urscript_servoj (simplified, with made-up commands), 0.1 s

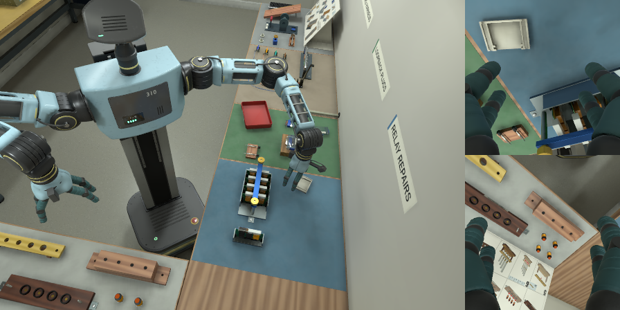R joints -5 123 24 119 -53 88 127, 369 -291 330, 0 0 -100, 0 100 0, 112, tips 19 -66 131, 19 66 131, -19 66 131, -19 -66 131. L joints 87 73 -97 87 -90 80 -48, 474 445 108, 0 -1 -100, 47 -88 1, 88, tips 19 52 131, 19 -52 131, -19 -52 131, -19 52 131. Torso joints 742. Base. Camera 911 -114 1051, -53 32 -78, 47 88 4
right: servoj([-0.0944, 2.1488, 0.4265, 2.0815, -0.9243, 1.5286, 2.2248])
right: rq_move(0)
right: set_thumb([0.019, -0.066, 0.131])
right: set_index([0.019, 0.066, 0.131])
right: set_middle([-0.019, 0.066, 0.131])
right: set_ring([-0.019, -0.066, 0.131])
left: servoj([1.5150, 1.2818, -1.6854, 1.5237, -1.5721, 1.4012, -0.8416])
left: rq_move(54)
left: set_thumb([0.019, 0.052, 0.131])
left: set_index([0.019, -0.052, 0.131])
left: set_middle([-0.019, -0.052, 0.131])
left: set_ring([-0.019, 0.052, 0.131])
set_torso([0.742])
set_base([0.000, 0.000, 0.0000])

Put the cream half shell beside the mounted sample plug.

left: servoj([1.4393, 1.2691, -1.6961, 1.3215, -1.5468, 1.3145, -0.9797])
set_base([0.000, 0.000, 0.0002])
